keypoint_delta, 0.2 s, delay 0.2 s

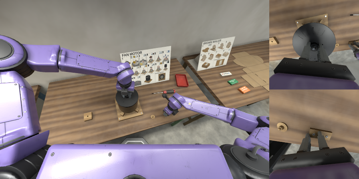R 243 694 232, 1 100 -1, 79 0 61, 27. L -49 522 291, 0 100 0, 99 0 -11, 27. Base. Head 0 57. Camera 718, 0 84 54, 100 0 0

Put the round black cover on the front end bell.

R500500500 L500510500473501503527501498 B500500500 E500499
